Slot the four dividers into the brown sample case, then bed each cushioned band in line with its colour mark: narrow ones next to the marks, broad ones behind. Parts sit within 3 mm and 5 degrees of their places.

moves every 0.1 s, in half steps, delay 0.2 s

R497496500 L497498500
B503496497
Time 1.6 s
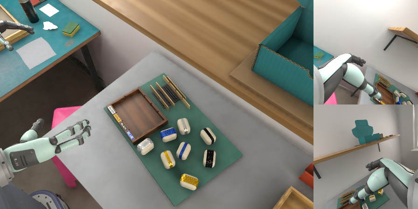C556 R449617317522545587598488482081t513490603i518589604m503590605e415601210 L392641406589532468472483406081t513510603i518411604m503411605e307685406

L498496499 B511486491
R504500495 B520474484
B527464478
B530459475
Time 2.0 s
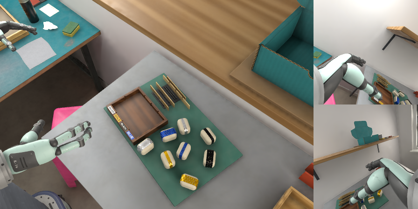C556 R450615315523545586597487481081t513490603i518589604m503590605e417601208 L395641405589531467471483406081t513510603i518411604m503411605e311685405

B529461476
B524468480
B516479486
L477494508 B507492494
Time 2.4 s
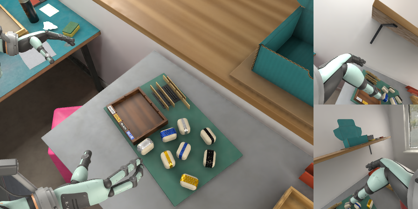C556 R477618296529545584596489473081t513490603i518589604m503590605e430601195 L429641391586533460464482408081t513510603i518411604m503411605e339685399

B501499499
B500500500
B501499499
B502497499
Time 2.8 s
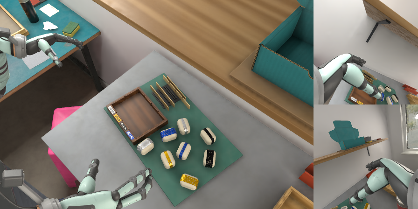C556 R478616294531545584595487472081t513490603i518589604m503590605e434601191 L432641389585532458462483409081t513510603i518411604m503411605e347685397

B503496498
B503496497
B503496497
B504495497
